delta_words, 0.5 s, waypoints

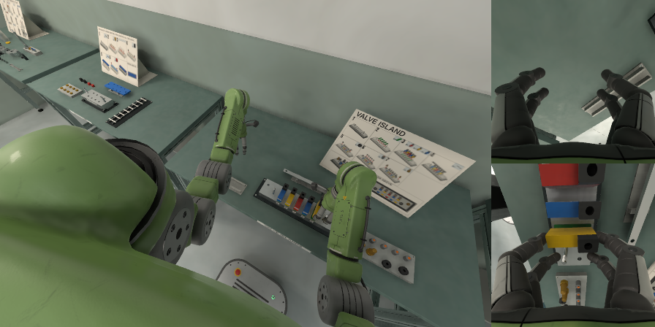R 306 688 252, 0 100 -1, 52 1 85, 66, tips 18 -44 147, 18 39 147, -18 31 147, -18 -30 146. L -32 671 577, 0 100 0, 16 0 -99, 85, tips 18 50 146, 18 -51 147, -18 -50 147, -18 50 147. Base. Camera 771, 0 82 57, 100 0 0

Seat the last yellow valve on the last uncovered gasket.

R down 15 away 1 tipaway 0 close 16t500506499i500492499m500498499r500502500 L open 1t500500500i500500500m500500500r500500500
